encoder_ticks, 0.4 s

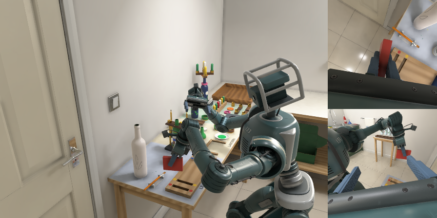R joints 56 26 -17 102 -55 88 -48, 388 -70 1092, -32 93 -16, 91 35 23, 110. L joints 116 62 -94 123 -93 90 67, 438 252 969, 42 5 -91, 12 -99 1, 15. Torso joints 257. Base. Camera 68 1338 1708, 32 -87 -38, -94 -33 -4
2683,2343,1857,3204,1418,3049,1501,110,3365,2757,982,3449,996,3068,2812,15,257,0,0,2048

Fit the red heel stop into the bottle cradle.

2685,2343,1857,3203,1418,3049,1502,110,3276,2696,921,3500,891,2952,2836,0,256,0,0,2048
